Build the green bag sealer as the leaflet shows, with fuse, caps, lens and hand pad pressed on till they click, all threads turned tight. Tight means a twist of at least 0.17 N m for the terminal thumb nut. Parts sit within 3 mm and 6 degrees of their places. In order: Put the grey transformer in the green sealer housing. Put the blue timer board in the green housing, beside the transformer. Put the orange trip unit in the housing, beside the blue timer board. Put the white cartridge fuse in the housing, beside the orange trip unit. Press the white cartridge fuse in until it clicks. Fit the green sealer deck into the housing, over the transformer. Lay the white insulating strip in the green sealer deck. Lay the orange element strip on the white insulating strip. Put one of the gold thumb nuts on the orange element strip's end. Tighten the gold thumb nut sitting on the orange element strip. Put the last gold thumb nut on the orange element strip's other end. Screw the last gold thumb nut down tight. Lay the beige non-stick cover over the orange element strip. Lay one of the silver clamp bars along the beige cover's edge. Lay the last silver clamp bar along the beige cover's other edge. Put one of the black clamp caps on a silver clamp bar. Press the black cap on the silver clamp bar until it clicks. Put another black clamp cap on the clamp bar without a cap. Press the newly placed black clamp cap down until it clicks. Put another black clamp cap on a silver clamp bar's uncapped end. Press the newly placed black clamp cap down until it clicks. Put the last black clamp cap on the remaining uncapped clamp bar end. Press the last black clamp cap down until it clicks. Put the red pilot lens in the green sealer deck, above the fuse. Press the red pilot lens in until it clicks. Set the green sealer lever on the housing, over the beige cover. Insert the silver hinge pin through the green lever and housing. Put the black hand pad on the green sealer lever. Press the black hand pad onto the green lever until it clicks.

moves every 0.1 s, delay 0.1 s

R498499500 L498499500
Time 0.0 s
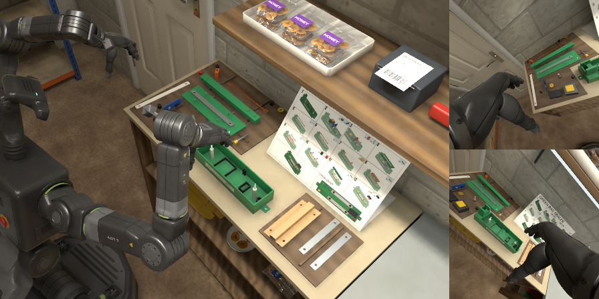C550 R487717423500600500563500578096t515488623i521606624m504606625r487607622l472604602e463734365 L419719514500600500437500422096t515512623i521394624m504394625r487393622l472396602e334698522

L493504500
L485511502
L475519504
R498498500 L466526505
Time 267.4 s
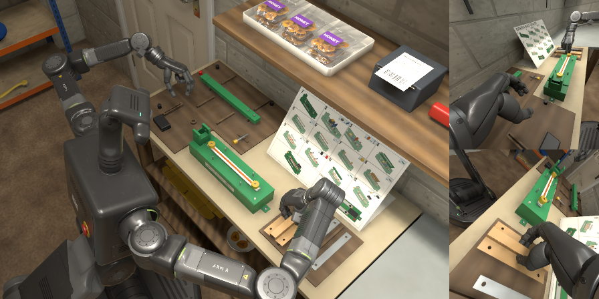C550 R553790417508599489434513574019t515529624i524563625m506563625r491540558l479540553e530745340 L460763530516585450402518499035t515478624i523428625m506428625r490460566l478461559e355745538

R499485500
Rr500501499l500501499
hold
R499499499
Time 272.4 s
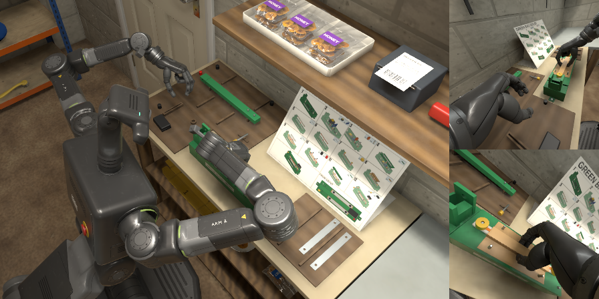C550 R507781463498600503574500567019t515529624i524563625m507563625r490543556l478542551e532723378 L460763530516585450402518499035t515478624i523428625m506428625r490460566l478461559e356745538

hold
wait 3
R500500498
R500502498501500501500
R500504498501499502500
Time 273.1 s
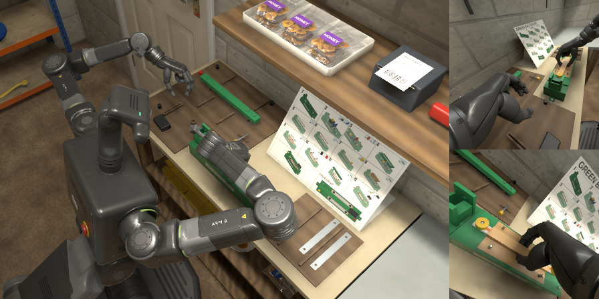C550 R507781463498600503574500567019t515529624i524563625m507563625r490543556l478542551e532723378 L460763530516585450402518499035t515478624i523428625m506428625r490460566l478461559e356745538

hold
R500499499500500500500
R499499499499501499500
hold
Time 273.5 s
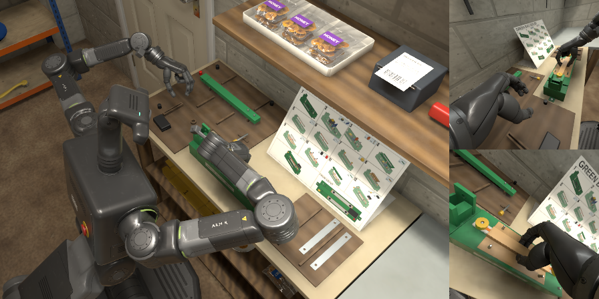C550 R507781463497600503574500567019t515529624i524563625m507563625r490543556l478542551e532723377 L460763530516585450402518499035t515478624i523428625m506428625r490460566l478461559e356745538

hold
hold
hold
R500499498500500499500t500509498i500496499m499496499
Rt500504499i500498499m500499499
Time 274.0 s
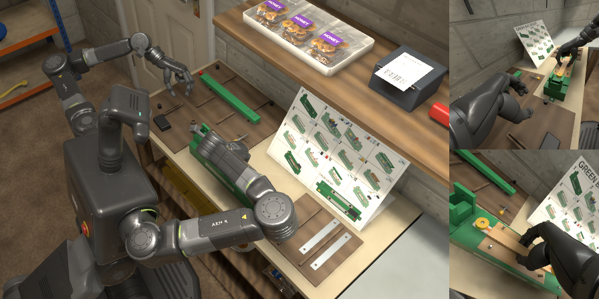C550 R507781463498600503574500567019t515529624i524563625m507563625r490543556l478542551e532723378 L460763530516585450402518499035t515478624i523428625m506428625r490460566l478461559e356745538

Rt500499500i500501500m500501500
Rt500499500
Rt500498500i500502500m500502500
Rt500498500i500502500m500502500
Rt500495500i500505500m500506500r500499501l500500501
Rt500494500i500505500r500498504l500498504
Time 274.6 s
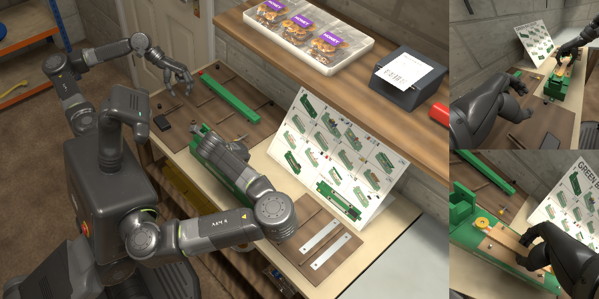C550 R507781463498600503574500567024t515527624i524566625m507565625r490543556l478542551e532723378 L460763530516585450402518499035t515478624i523428625m506428625r490460566l478461559e356745538

Rl500499503
Rr500499506l501498505
R499499499t500501500l500500503
R499495499t500501500r500500502l500500503
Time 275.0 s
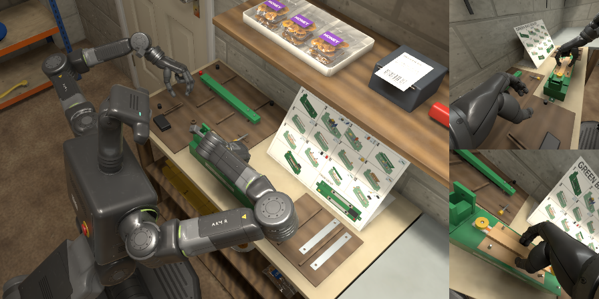C550 R507781463498600503574499567034t515521624i524570625m507570625r490541560l478540555e532723378 L460763530516585450402518499035t515478624i523428625m506428625r490460566l478461559e356745538

R499489499r500500502l500500502
R500486499t500501500r500500502
R500487499
R500492499r500500502l501500501
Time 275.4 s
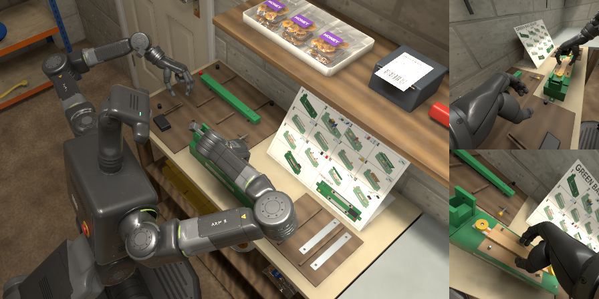C550 R507778463498600503574499567033t515522624i524571625m507570625r490541564l478540558e531721377 L460763530516585450402518499035t515478624i523428625m506428625r490460566l478461559e356745538

hold
Rr500499501
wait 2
Rt500499500i500502500
Rt500493501i499509502m499492495
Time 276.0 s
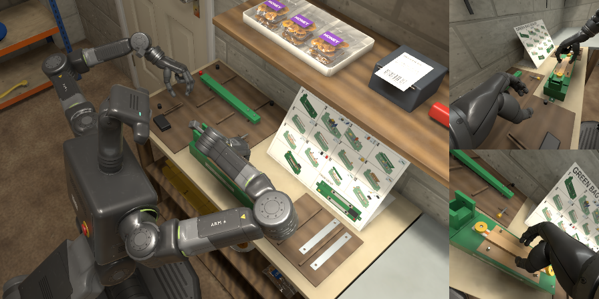C550 R507777463498600503574499567033t515523624i524571625m507570625r490540566l479540559e531720377 L460763530516585450402518499035t515478624i523428625m506428625r490460566l478461559e356745538

Rt500481502i496522502m498481480
Rt500471500i494529499m499474462
Rt500473497i494525496m501482457
Ri495514496m501493471
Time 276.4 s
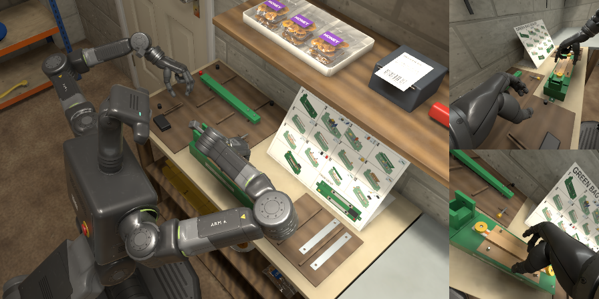C550 R507777463498600503574499567057t515500626i519597626m505546596r490540566l479540559e531720377 L460763530516585450402518499035t515478624i523428625m506428625r490460566l478461559e356745538

Rt500492498i497505498m501499490
Rm500500496
hold
hold
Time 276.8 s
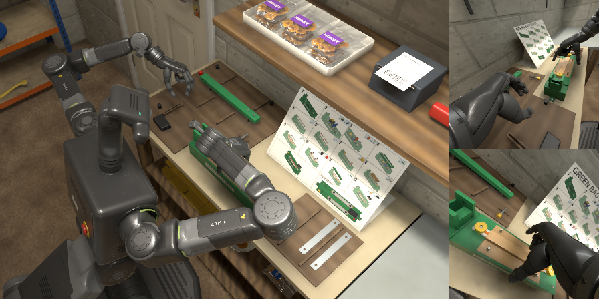C550 R507777463498600503574499567071t515488623i515605624m506543575r490540566l479540559e531720377 L460763530516585450402518499035t515478624i523428625m506428625r490460566l478461559e356745538

hold
R507497494500499500500t500503501i500491502
R516496488500497500500t500509502i500485502
R531494478499495500500t500511501i500483496
R542493470498493501500t500512500i500488491e500508448
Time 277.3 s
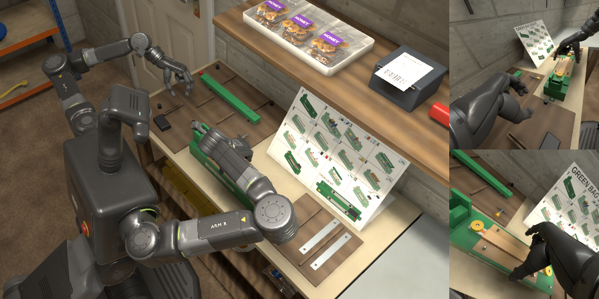C550 R510776461498600502573500568064t515491624i515597625m506543574r490540566l479540559e532721373 L460763530516585450402518499035t515478624i523428625m506428625r490460566l478461559e356745538

R551491465498491501500t500509498i500489485e497512441
R554491463498490501500t500509493i501490487e493512444
R555493463498490500500t500512485i500496493
R555493463498490500500t500511484i500497496
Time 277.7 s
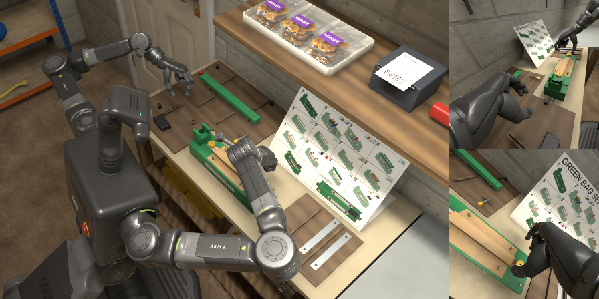C550 R529773448497600499565503576040t515505623i516579611m506543574r490540566l479540559e531726351 L460763529516585450402518499035t515478624i523428625m506428625r490460566l478461559e356745538

R555496462498489500500t500508491i499501500
R555497462498489500500t500500503i501497499m500500499r500500499
R555501463498490500500t500501499i500499500m500501500r500500501e494509483
R555505463498490500500t500499499i500499499r500500501e496507489
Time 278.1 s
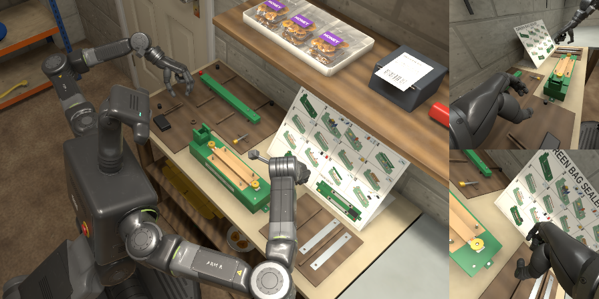C550 R548772435496600497555505583028t516516609i516577608m506543574r490540566l479540559e527732337 L460763530516585450402518499035t515478624i523428625m506428625r490460566l478461559e355745538

R554510463497489500500t500503497i500498499m500500499r500500499l500500499
R553515464497489500500t500505497i501495498m500500497r500500497l500500497
R551519465498490500500t500506498i501494499
R550522466498490500500t500498499i500502501m500500502r500500501l500499502
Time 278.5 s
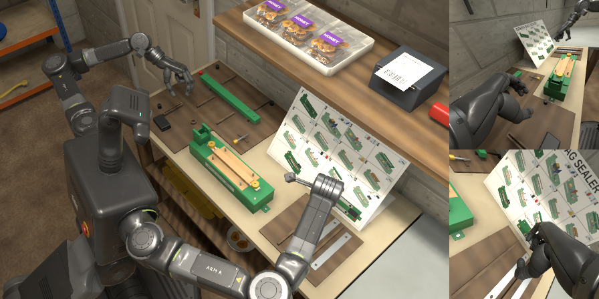C550 R571775420496600493542508590027t516517609i516575607m506544573r490540565l479540559e526736334 L460763530516585450402518499035t515478624i523428625m506428625r490460566l478461559e355745538

R546523468498490500500t500498499l500500502
R542522472498491500500l500500502
R532520478498494499500l500500501e509506519
R522518485499496499500e506504515
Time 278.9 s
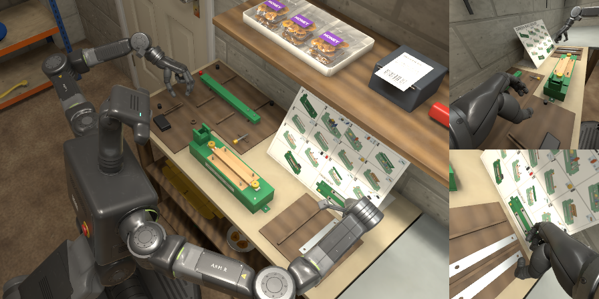C550 R592785406496599490528511595026t516518606i517575608m506544574r490540566l479539559e529741340 L460763529516585450402518499035t515478624i523428625m506428625r490460566l478461559e355745538

R511515491
R503512497
R499508499
R499504499
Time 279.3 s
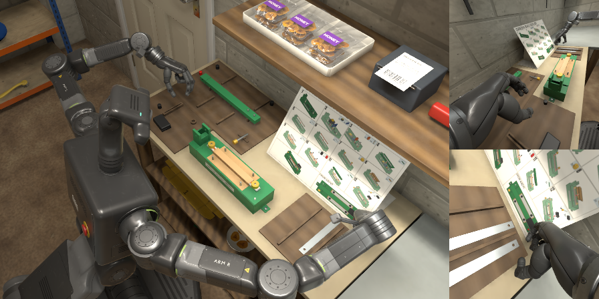C550 R599792402496599489525512596026t516518606i517575608m506544574r490540566l478539560e531743344 L460763529516585450402518499035t515478624i523428625m506428625r490460566l478461559e355745538

hold
hold
R499499500
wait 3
R498505500500499500500
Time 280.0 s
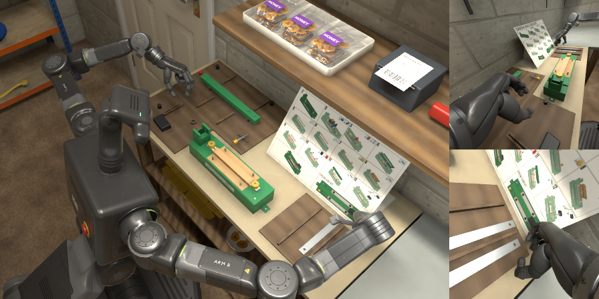C550 R598793402497599488525512596026t516518606i517575608m506544574r490540566l478539560e531743344 L460763530516585450402518499035t515478624i523428625m506428625r490460566l478461559e355745538

R496511500
R496513499
R498511499
hold
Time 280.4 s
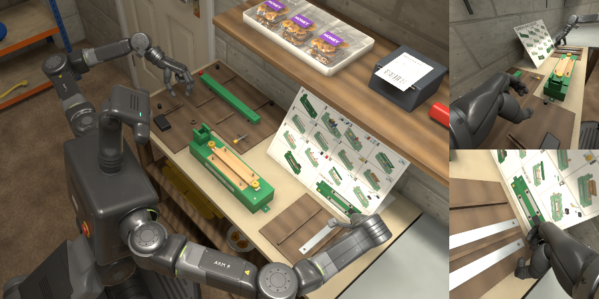C550 R598797402497599488524512596026t516518606i517575608m506544574r490540566l478539560e531745343 L460763530516585450402518499035t515478624i523428625m506428625r490460566l478461559e355745538

hold
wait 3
R499500499
R499501499
R500501499
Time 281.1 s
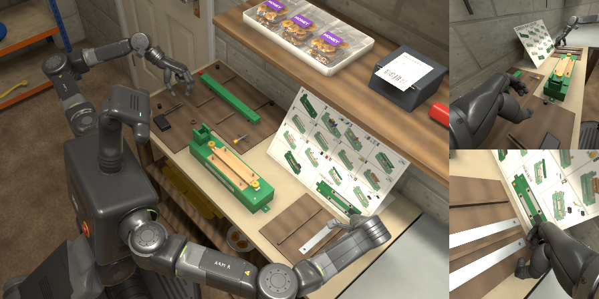C550 R598799402497599488524512596026t516518606i517575608m506544574r490540566l478539560e531746343 L460763530516585450402518499035t515478624i523428625m506428625r490460566l478461559e355745538

R500502499
hold
R499499499
Ri499501501
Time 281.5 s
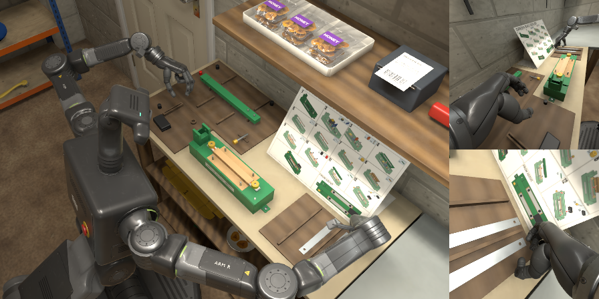C550 R598799402497599489524512596026t516518606i517575607m506544574r490540566l478539560e531746343 L460763530516585450402518499035t515478624i523428625m506428625r490460566l478461559e355745538

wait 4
R495499495
R490499491
R486500487
R483500486
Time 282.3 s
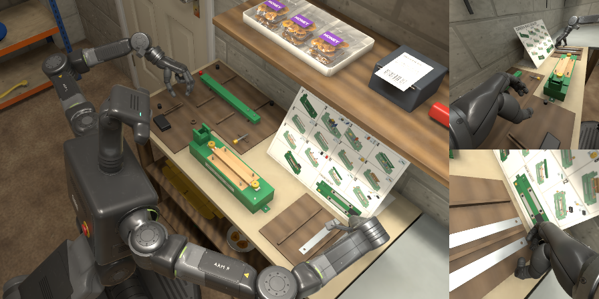C550 R596799401497599488524512596026t516518606i516576608m506544574r490540566l478539560e530746340 L460763530516585450402518499035t515478624i523428625m506428625r490460566l478461559e355745538

R482500485
R482500484
R482500484
R482500484
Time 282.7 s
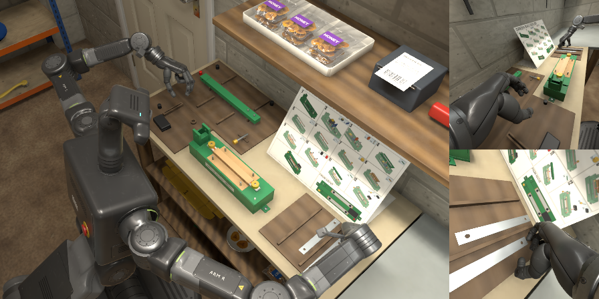C550 R589799395497599489524512596026t516518606i516576608m506544574r490540566l478539560e525746331 L460763530516585450402518499035t515478624i523428625m506428625r490460566l478461559e355745538

R482500485
R483500485
R483500485i500499500
R483500485
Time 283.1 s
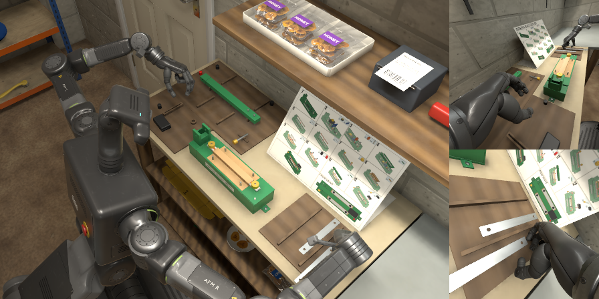C550 R583799389497599489524512596026t516518606i516576608m506544574r490540566l478539560e520746323 L460763530516585450402518499035t515478624i523428625m506428625r490460566l478461559e355745538

R486500487
R489500490i500499501
R491500493
R493499494i500499501
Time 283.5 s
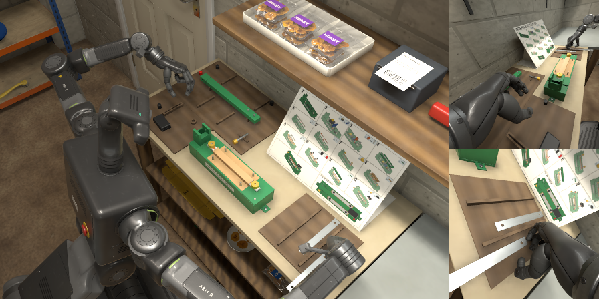C550 R577799384497599489524512596026t516518606i516576607m506544574r490540566l478539560e515746317 L460763529516585450402518499035t515478624i523428625m506428625r490460566l478461559e356745538

R497499497
R500499500i500499500
hold
R501499501
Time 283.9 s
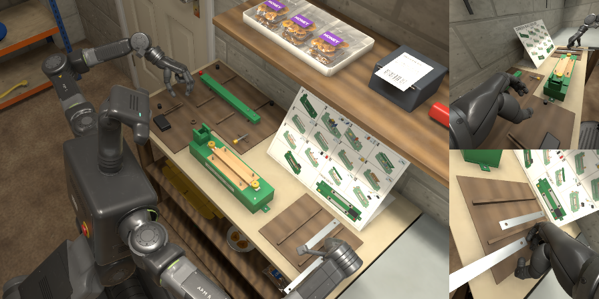C550 R575799383497599489524512596026t516518606i516575608m506544574r490540566l478539560e514746316 L460763529516585450402518499035t515478624i523428625m506428625r490460566l478461559e356745538

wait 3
Ri499501500
Ri500501500
hold
R499499501
hold
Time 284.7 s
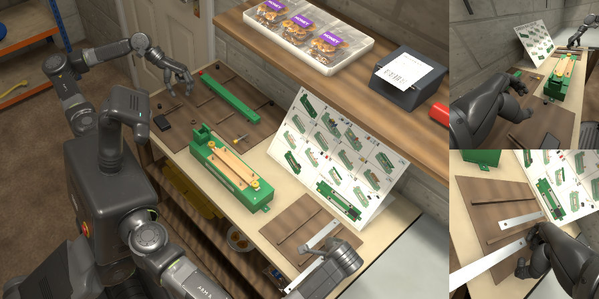C550 R576799383497599488524512596026t516518606i516575608m506544574r490540566l478539560e515746316 L460763529516585450402518499035t515478624i523428625m506428625r490460566l478461559e356745538

hold
hold
R498494498500497500500t501504500i501496500
R495489497501493500500
R488485493502482500500i500497500
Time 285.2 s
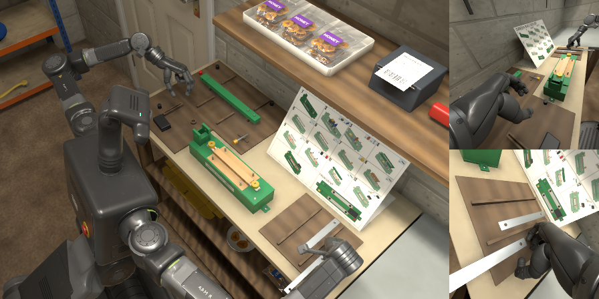C550 R576798383497599488523512597025t516519606i517574608m506544574r490540566l478539560e515746316 L460763529516585450402518499035t515478624i523428625m506428625r490460566l478461559e356745538

R481485489504471500500t500499500i500499499m500500499e495496495
R476485486505464500500t500502500i500496499m500500497r500501498l501500498e496497496
R475484485505461500500t500501500i500499500m501500500r500500501l501500500e498497498
R475485485505461500500t500501500i500498500r499500500
